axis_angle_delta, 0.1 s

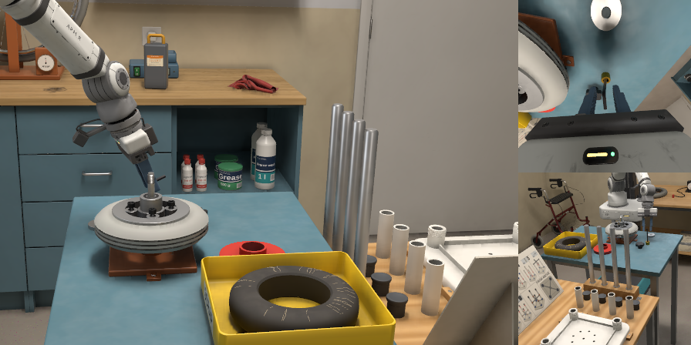R 551 401 85, 36 9 -93, -24 97 0, 30. Base. Camera 511 -932 534, 18 94 -30, 98 -18 4

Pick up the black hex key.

position: 0.8 0.2 -2.1; rotation: 0.52 -0.25 0.82 0.1
